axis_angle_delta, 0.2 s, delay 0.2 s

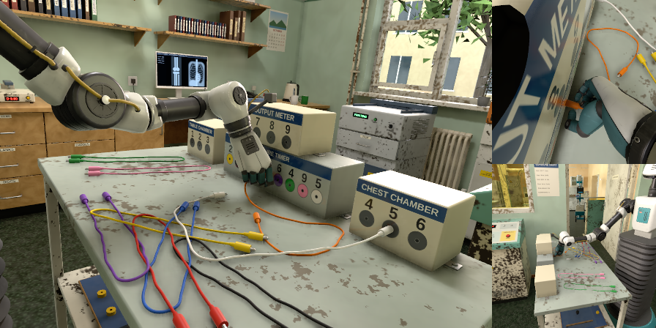R 598 -450 836, 55 13 -82, -44 -79 -42, 11, tips 18 29 106, 17 66 107, 7 44 73, -10 41 62, -22 39 58. Base. Camera -163 -793 1109, 86 44 -27, 47 -88 8

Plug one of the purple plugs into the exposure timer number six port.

position: -0.3 -0.1 0.5; rotation: 0.04 0.12 0.99 0.2; gripper: 1.0; thumb: 0.0 0.0 0.0; index: -0.1 0.0 0.0; middle: 0.0 -0.1 0.1; ring: 0.0 0.0 0.3; little: 0.0 0.0 0.1
base: 0.0 0.0 0.0
